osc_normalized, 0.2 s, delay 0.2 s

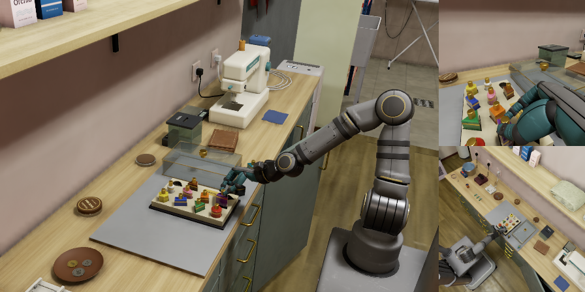R 501 -28 93, 49 54 -69, 74 -68 0, 3, tips 13 28 104, 13 49 106, 6 38 54. Base. Camera 159 1012 845, 29 -83 -48, -93 -36 6

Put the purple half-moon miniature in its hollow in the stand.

[0.000, 0.002, -0.033, 0.000, 0.000, 0.000, 1.00, 0.000, 0.000, 0.000, 0.000, 0.000, 0.000, 0.000, 0.000, 0.000, 0.000, 0.000, 0.000]
